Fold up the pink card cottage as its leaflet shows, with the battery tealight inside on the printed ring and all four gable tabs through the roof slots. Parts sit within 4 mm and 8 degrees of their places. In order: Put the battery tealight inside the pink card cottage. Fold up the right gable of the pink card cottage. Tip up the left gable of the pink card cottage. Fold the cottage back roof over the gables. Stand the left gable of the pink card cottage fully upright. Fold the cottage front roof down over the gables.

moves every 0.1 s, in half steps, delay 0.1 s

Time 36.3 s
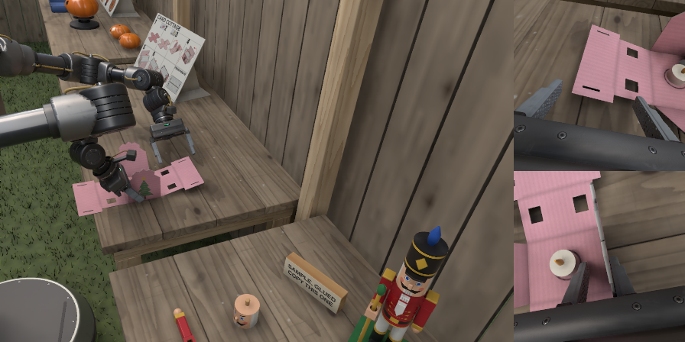C535 R429707493552581526545499411031e429610446 L450701538540562433411509455105e363657601

L496524501
L496524499497500504500
L498516500
hold
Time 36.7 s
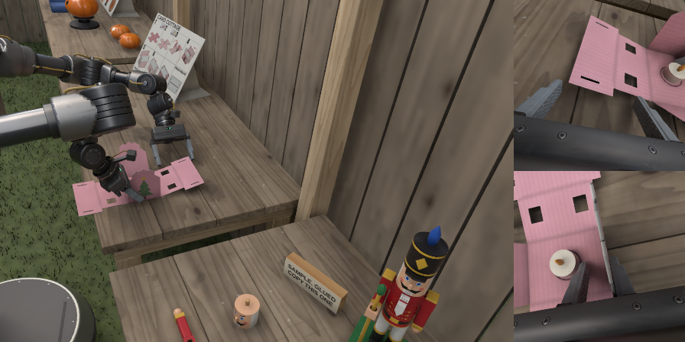C535 R429707493552581526545499411031e429610446 L449705538536560428411500455105e364658600

hold
L493502503498512500500
L484502501498522498500
L482500500499528496500
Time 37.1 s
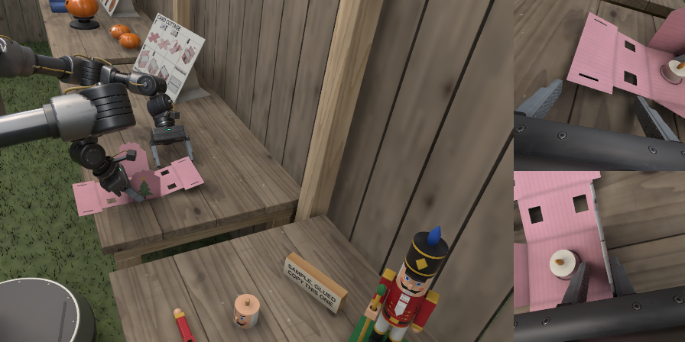C535 R429707493552581526545499411031e429610446 L448706538533560427409499458105e364658600

L478500498500530492500
L481492494504526482500
L482490490509520475500
L484484489514514472500
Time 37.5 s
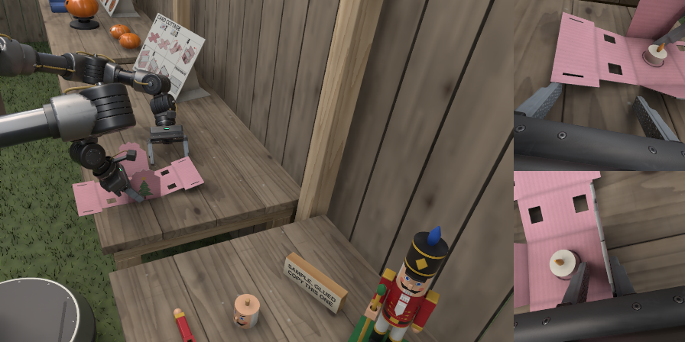C535 R429707493552581526545499411031e429610446 L443705538523558422403507477105e366655600

L482482486516510473500
L482480486518510473500
L482480486519510475492
L484478487519510475500
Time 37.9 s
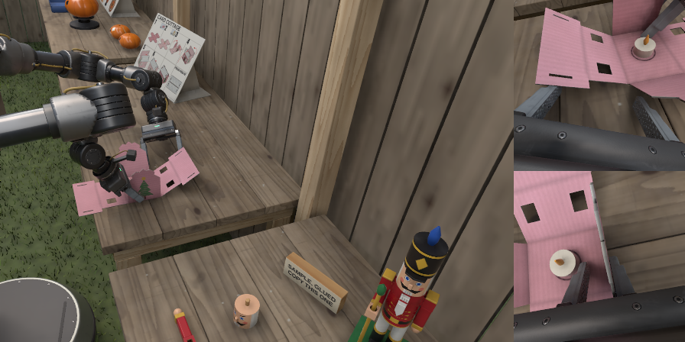C535 R429707493552581526545499411031e429610446 L439701535528562427405529488105e360654604

L485478485520510473484
L485478485521512476500
L485478485523512476489
L485476481523510476500
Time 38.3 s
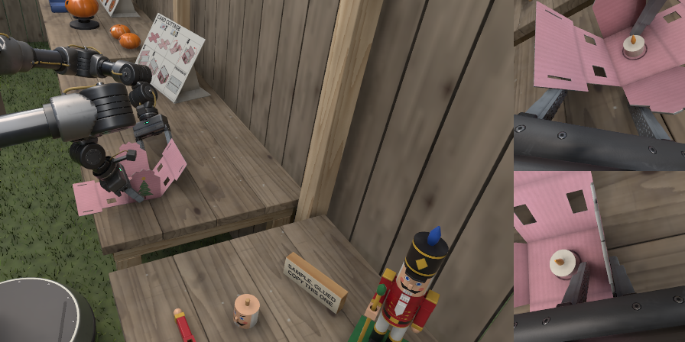C535 R429707493552581525545499411031e429610446 L435696532535566434412548501089e357651607

L486472477521510478489
L487468473518508483500
L487472471513506488493
L491476474
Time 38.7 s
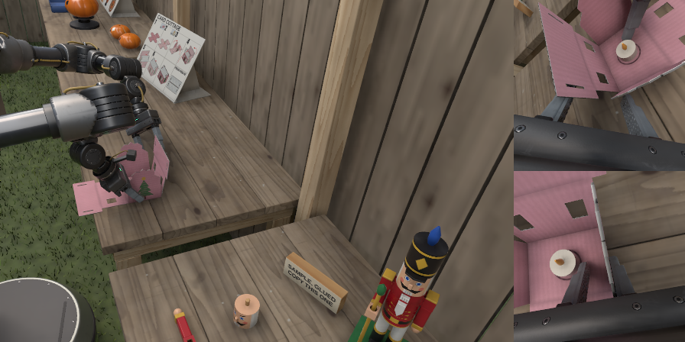C535 R429707493552581526545499411031e429610446 L432689527543570443422561516061e358648608

L494482480502502498500
L498492489
hold
L502502500
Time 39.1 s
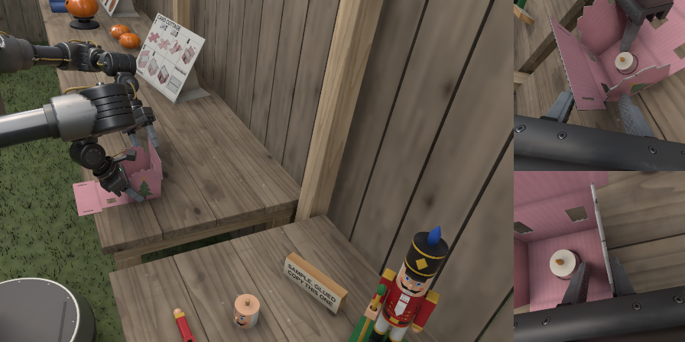C535 R429707493552581526545499411031e429610446 L430686523543570444423562518060e360647607

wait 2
L502502500
L502500498
L499498496
L493496495498500502500
L489496494498502502500
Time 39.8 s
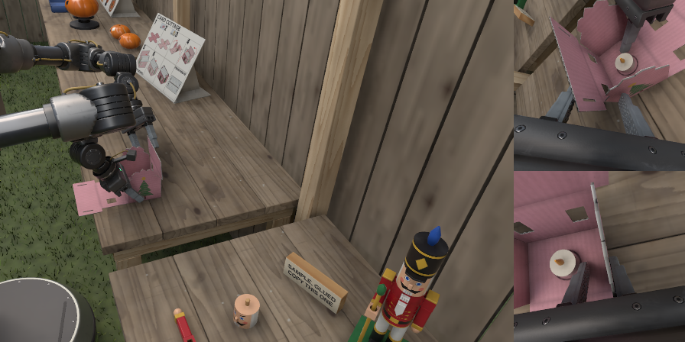C535 R429707493552581526545499411031e429610446 L430686523543570443423562518060e360646607

L487496493
L489500494
L489502494
L493504496
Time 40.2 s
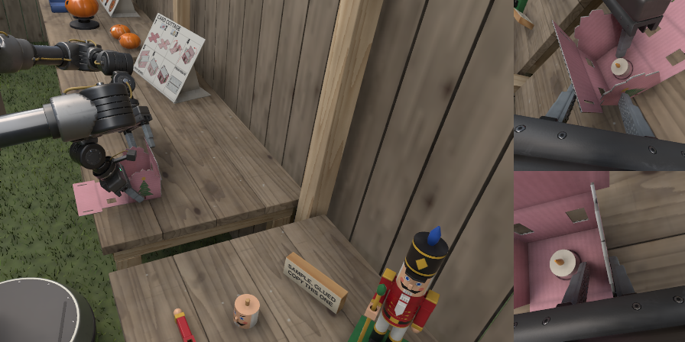C535 R429707493552581526545499411031e429610446 L427685521542570442423561518060e359646608

hold
L500502500
hold
L500502500
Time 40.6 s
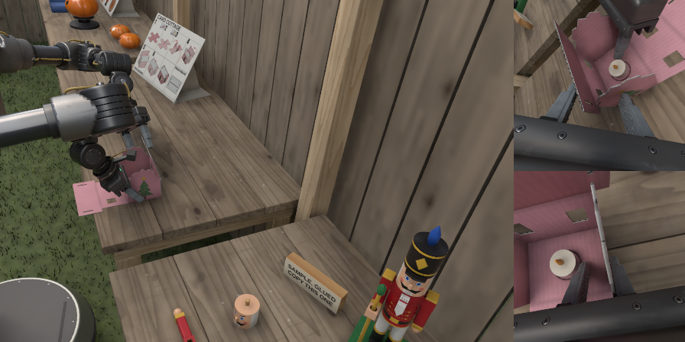C535 R429707493552581526545499411031e429610446 L426685521543570442423561518060e359647608

hold
hold
hold
L498504498
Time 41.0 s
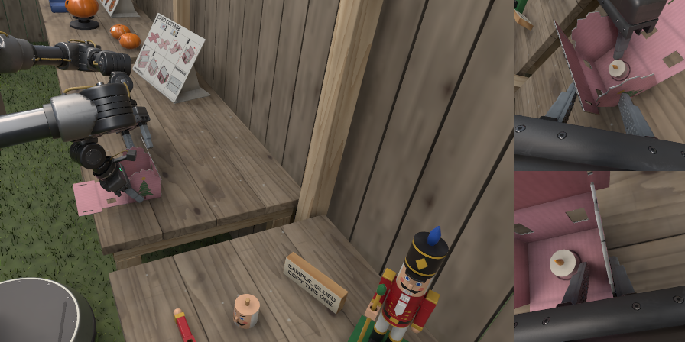C535 R429707493552581526545499411031e429610446 L426685521542570442423561518060e359647608

L495506497
L493506496
L493508496
L493508496
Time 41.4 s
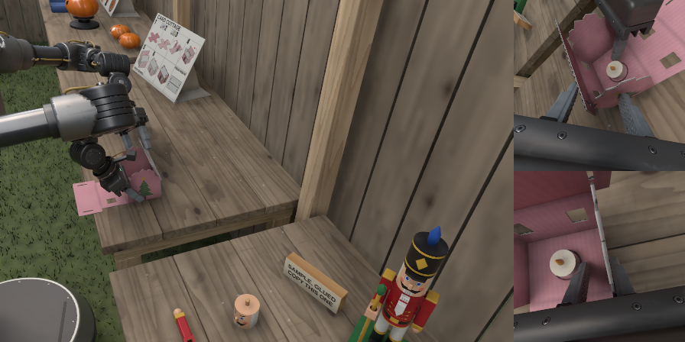C535 R429707493552581526545499411031e429610446 L424686520543570442423561518060e358647608

L493508496
L495508497
L494510499
L494510499
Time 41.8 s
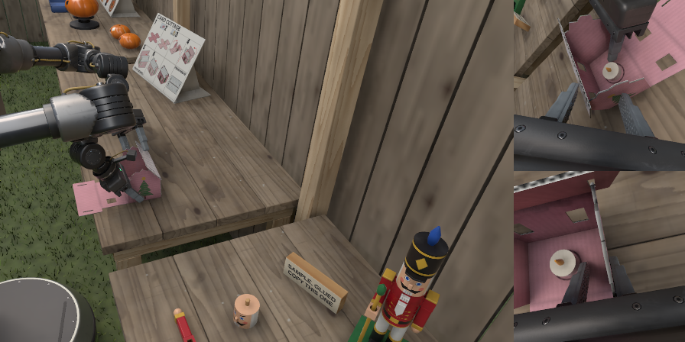C535 R429707493552581526545499411031e429610446 L423687519543570442423561518060e358648608

L494510499
L494510499
L494510499
hold
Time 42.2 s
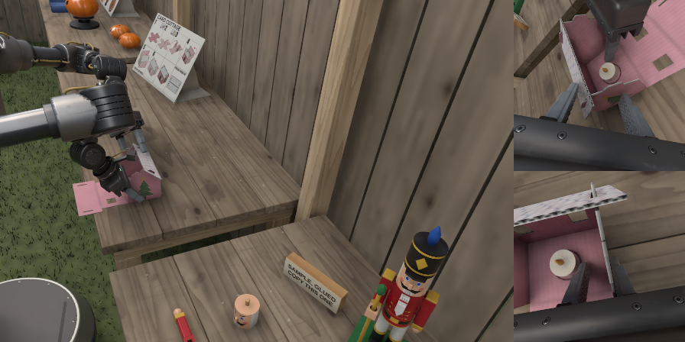C535 R429707493552581526545499411031e429610446 L422689519543570442423562517061e357649608

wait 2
R502510498
R502504498 L500506500
R503500496
R499492494 L502506500
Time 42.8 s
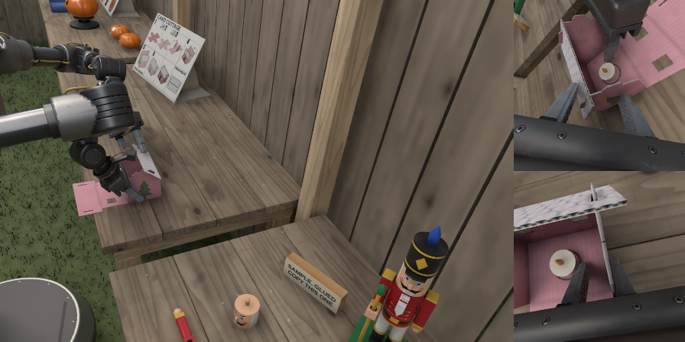C535 R429707493552582525545499411031e429610446 L421689519543569442423562517061e356650608

R485482483
R466474475 L500506500
R445476469e469464543
R434484471500500502517e453454562
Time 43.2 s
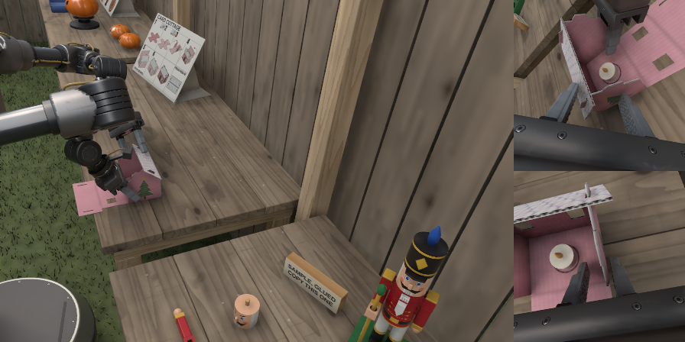C535 R426704489552582525545498411031e428607447 L422689519543569442423562517061e356649608

R438496494494502511500e467464542
R446504524489504522537e489484512
R454512546486504530500e505498495
R462514549487502532500
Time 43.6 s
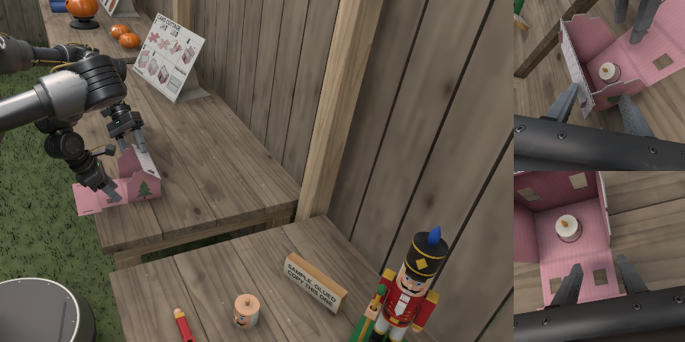C535 R413702488545587521544499410058e422600455 L421689519543569442423562517061e356650608

R475518536491500523500
R486520518
R495514505
hold
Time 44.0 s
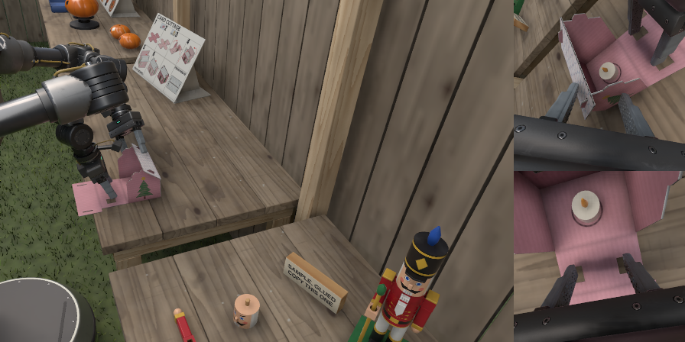C535 R407706496531594515544500410068e422603455 L422689519543569442423562517061e356650608

hold
hold
R500506498500500502500
R500510498
R500510498
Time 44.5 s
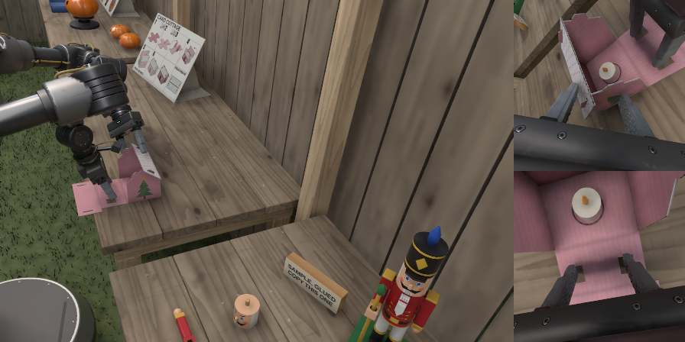C535 R407707496531594515544500410068e423604455 L422689519543569442423562517061e356650608

R500508498
R500506498
R500504498500498500482
hold
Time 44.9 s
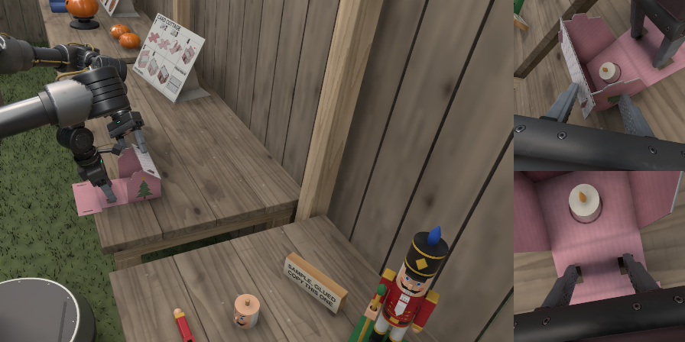C535 R407708496531594515544500410068e423606455 L422689519543569442423562517061e356650608

hold
hold
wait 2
R500502500500500500493
R502496500
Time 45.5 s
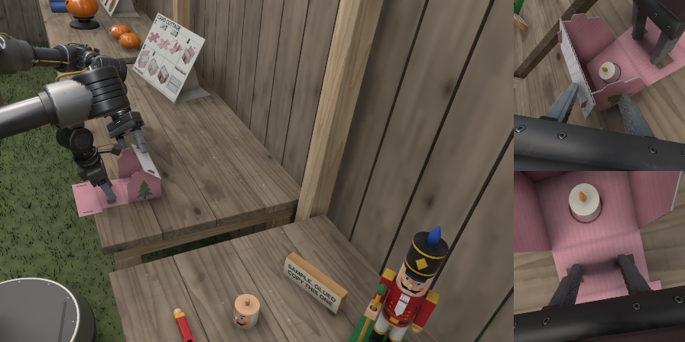C535 R407708495530594515544500410055e423606455 L422689519543569442423562517060e356650608

R502488502
R504480503
R505476503
R509476504
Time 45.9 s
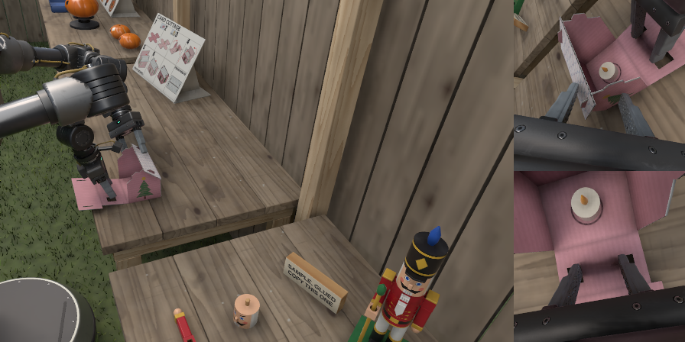C535 R407705496530594515544500410055e423604455 L422689519543569442423562517061e356650608

R511476506
R513480507
R511484506502500500513
R507490504
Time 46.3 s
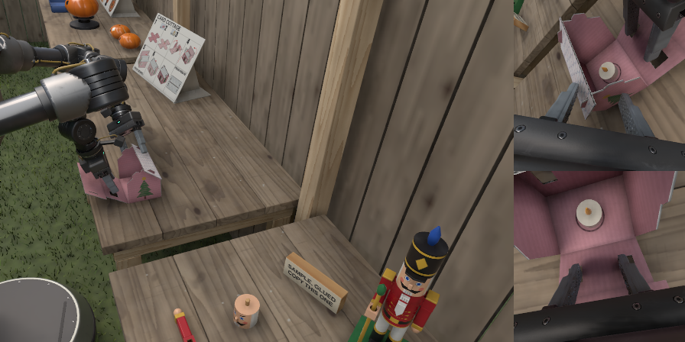C535 R409701497530594515545500411055e423600453 L422689519543570442423562517061e356650608

hold
hold
R498498500
R491492496
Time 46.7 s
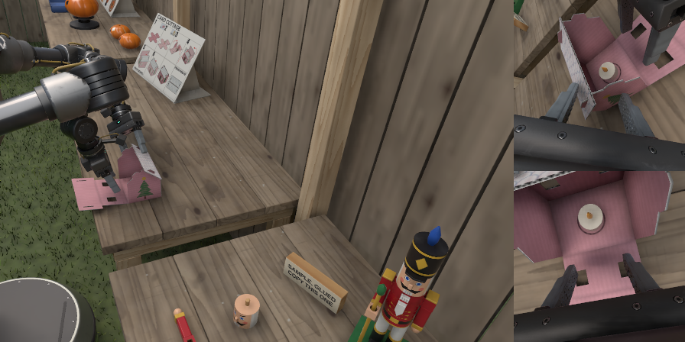C535 R410700497530594515545500410068e424599452 L422689519543569442423562517061e356650608

R480486490500500502500
R462476478497500505500
R442470464495500507500
R424478454494500511500e481470513
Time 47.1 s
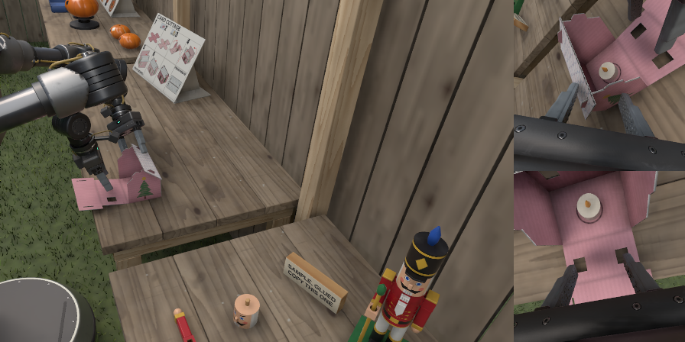C535 R404696494527595514545500410068e423597452 L422689519543569442423562517060e356650608

R413488448493500515500e480478516
R411498445493500515500
R418506449491500515500
R445530467494500511500
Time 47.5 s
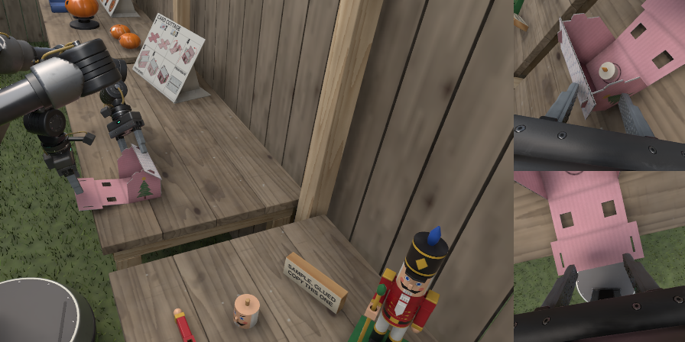C535 R384694482517598509545500410068e418592457 L422689519543569442423562517060e356650608

R476552485
R498558498
R513544507
R522514511500500498500
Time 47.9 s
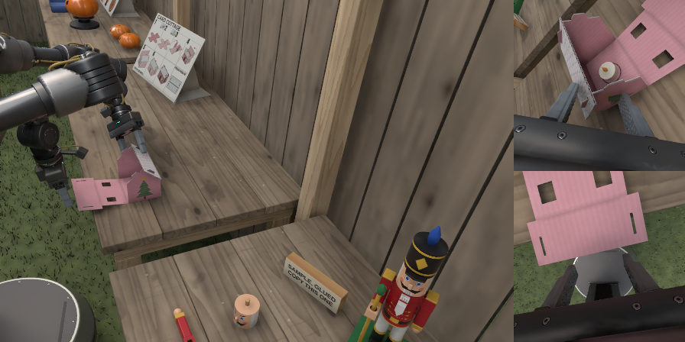C535 R381704480515599508545500410068e419601460 L422689519543570442423562517060e356650608

R526482511
R526460513503500495500
R530452514504502493500
R537448518504502489500
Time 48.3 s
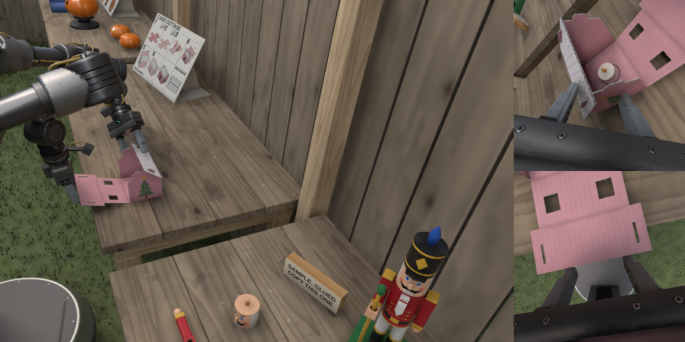C535 R386700482517598509545500411068e420599457 L422689519543569442423562517061e356649608

R545448521507502487500
R548452524507502485500
R548456524507502485500e491456486
R550460524507500485500e493462486
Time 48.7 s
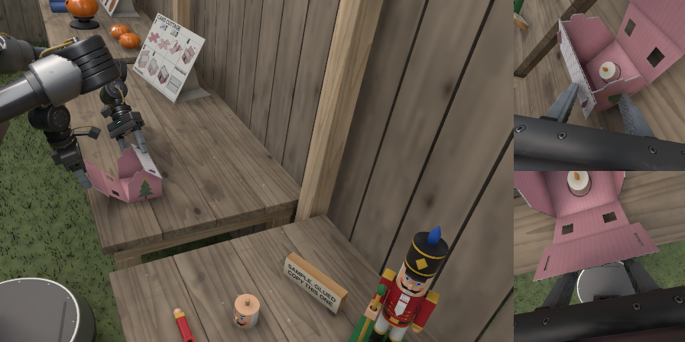C535 R395689487526596513545500410068e419589453 L422689519543569442423562517060e356650608

R552466525507500485500
R552472525507500485500
R548480524507500485500
R545486521507500487500
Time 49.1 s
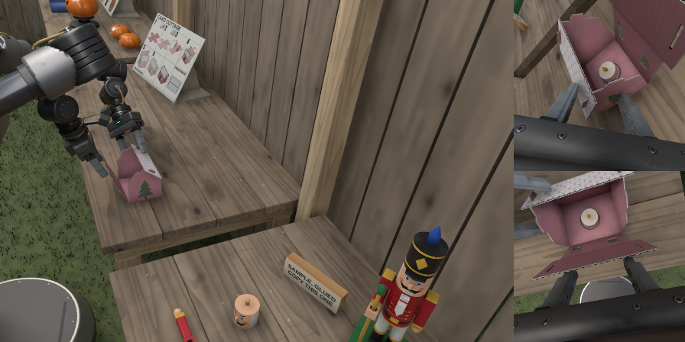C535 R406682492536592518545500411068e419583450 L422689519543570442423562517060e356650608

R541492520506500491500
R535496517505502493500
R528500514503502495500
R522502511503500495500
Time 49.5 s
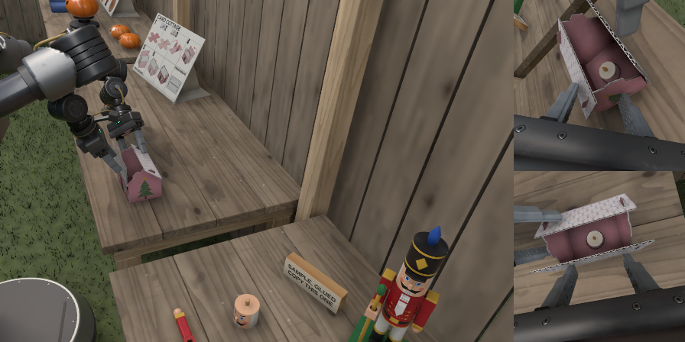C535 R414681496542588521544500410068e420583449 L422689519543570442423561517060e356650608

R517502507
R509502504501500496500
R505500503500500498500
hold
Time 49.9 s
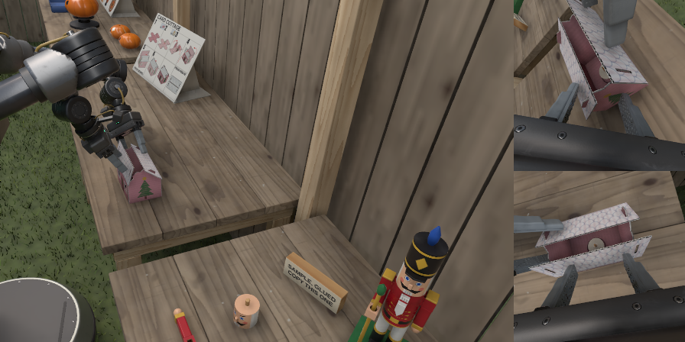C535 R416681498544587522545500411068e420584449 L422689519543570442423561517060e356650608

R502500500
hold
R504502501500498498500
R508504502500496498500
R512506502502496498500
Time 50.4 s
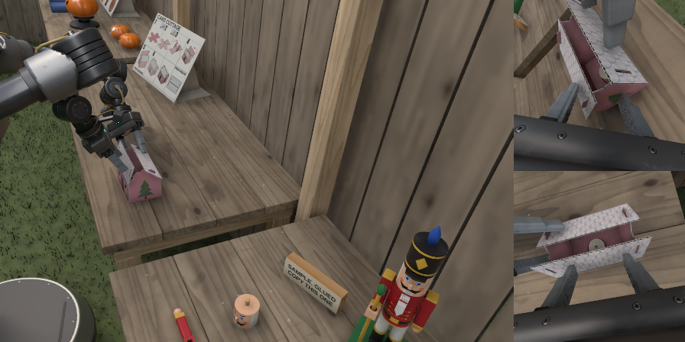C535 R417681498544587523545500411068e420584448 L422689519543570442423561517060e356650608

R512506502503496496500
R512506502
R509506504500498498500
R509508504500500498500
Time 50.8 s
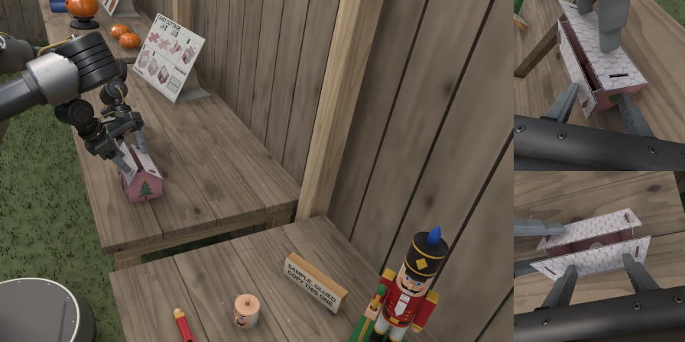C535 R419682498545586525548501412068e422586447 L422689519543570442423561517061e356650608

R509508504501500496500
R507508504501500496500
R507508504
R507510504502500498500
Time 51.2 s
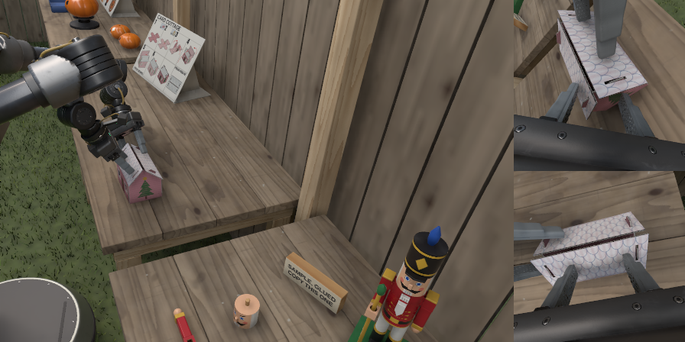C535 R421683499547584526548500413068e422588448 L422689519543570442423561517060e356650608

R505510503
R504506503500500498500
hold
hold
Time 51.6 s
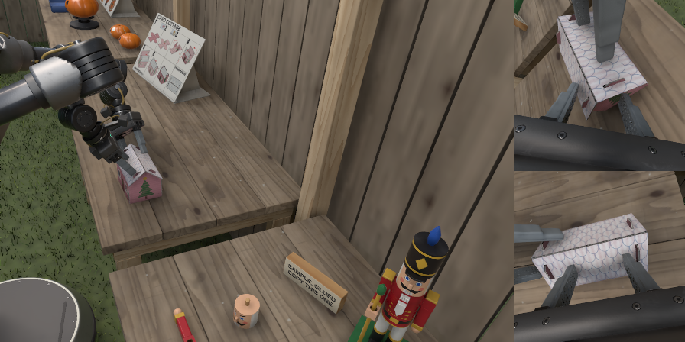C535 R422684500548583527548500413068e422589448 L422689519543570442423561517060e356650608

R500498500 L500498502
R498490498 L499492506
R489472492 L490478518
R480454488500500500519e481452494 L480462529500500500514
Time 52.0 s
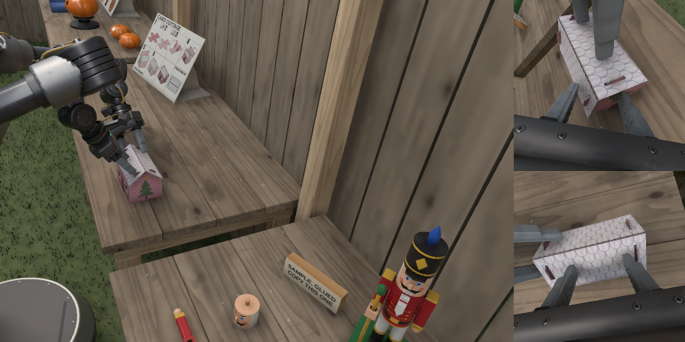C535 R421683499548584527548500413068e422588448 L421688520542570442423561518060e356649608

R475438485e469430492 L470450539
R471430484500500500540e455414489 L462448547500500500538
R472432486500500500529e456418483 L461450553
R478440487 L463456554500502500522
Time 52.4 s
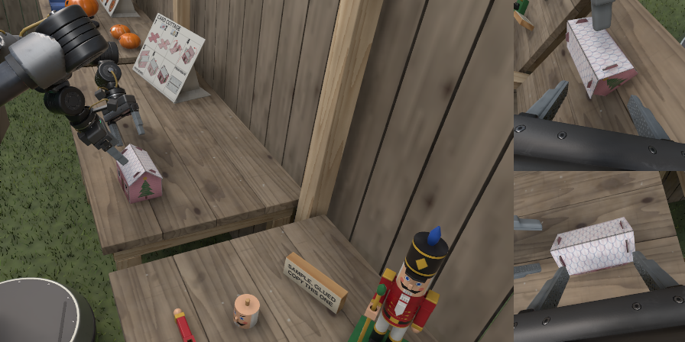C535 R416670496548583527549501413102e416574446 L415678529542570442423561518095e348641614

R487460491 L474468540
R495480495 L485480524500500502500
L494492511
hold
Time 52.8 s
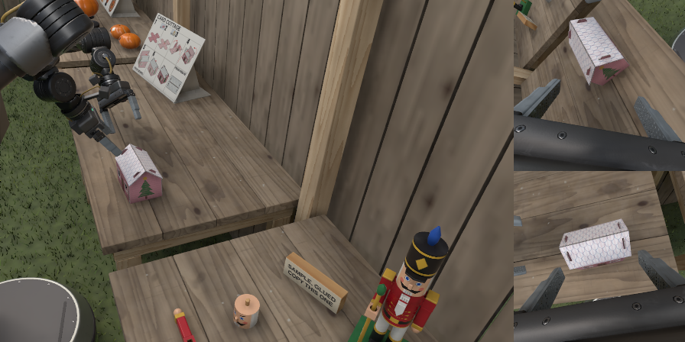C535 R413662495548583527549501413110e411565443 L409672537542570442423561518110e338635619

hold
hold
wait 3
L498498498
hold
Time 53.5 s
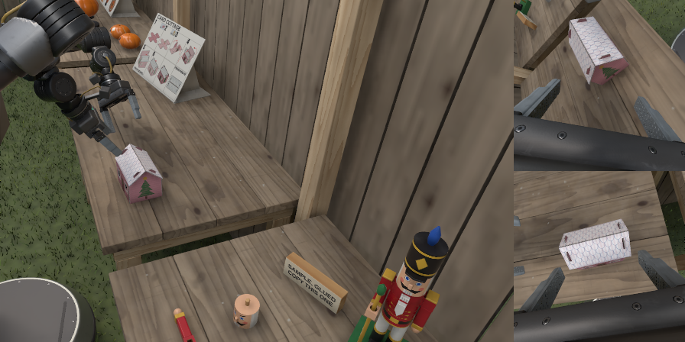C535 R413662495548583527549501413110e411565443 L409672537542570442423561518110e338635619

hold
hold
hold
hold
